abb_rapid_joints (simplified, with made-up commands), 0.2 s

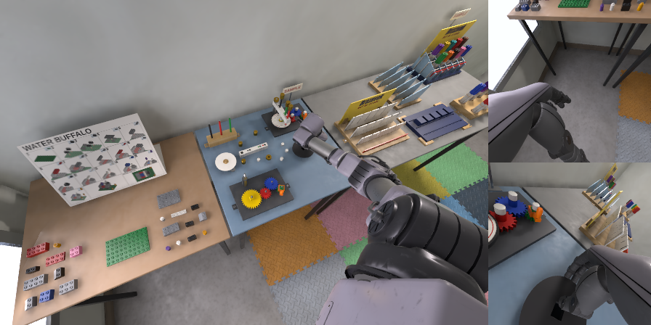R joints -2 45 62 20 -71 100, 294 -718 27, 6 14 -99, -35 -92 -16, 29, tips 13 24 124, 22 68 125, 5 69 124, -12 41 57, -27 39 53. L joints -62 26 133 20 -56 35, 76 288 52, -41 -34 -84, -86 -17 49, 96, tips 15 12 123, 26 -105 124, 5 -106 125, -16 -106 122, -40 -102 103. Torso joints 540. Base. Head -53 60. Camera 200 -53 856, 30 -40 -87, -80 -60 0
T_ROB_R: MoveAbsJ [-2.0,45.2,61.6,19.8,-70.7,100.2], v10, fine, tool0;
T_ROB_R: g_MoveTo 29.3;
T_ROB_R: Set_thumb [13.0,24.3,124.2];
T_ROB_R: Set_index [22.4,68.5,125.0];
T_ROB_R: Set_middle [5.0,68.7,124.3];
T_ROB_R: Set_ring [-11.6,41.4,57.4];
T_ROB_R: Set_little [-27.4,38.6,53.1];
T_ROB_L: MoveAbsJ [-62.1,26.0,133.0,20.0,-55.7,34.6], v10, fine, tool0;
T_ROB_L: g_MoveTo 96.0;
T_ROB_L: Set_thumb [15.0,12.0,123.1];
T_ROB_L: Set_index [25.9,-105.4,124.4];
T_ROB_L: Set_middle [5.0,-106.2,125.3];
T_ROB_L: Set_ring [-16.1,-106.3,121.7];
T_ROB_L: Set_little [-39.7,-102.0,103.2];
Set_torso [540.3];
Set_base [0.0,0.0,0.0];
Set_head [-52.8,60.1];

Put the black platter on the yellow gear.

T_ROB_R: MoveAbsJ [-9.8,47.0,72.7,20.8,-70.1,98.6], v300, fine, tool0;
T_ROB_R: g_MoveTo 14.7;
T_ROB_R: Set_thumb [18.6,57.8,111.9];
T_ROB_R: Set_index [21.5,53.3,120.8];
T_ROB_R: Set_middle [5.0,55.1,119.3];
T_ROB_R: Set_ring [-11.6,42.2,56.1];
T_ROB_R: Set_little [-27.3,39.1,51.5];
T_ROB_L: MoveAbsJ [-62.1,25.9,132.9,20.0,-55.6,34.5], v10, fine, tool0;
Set_base [0.1,-0.2,0.0];
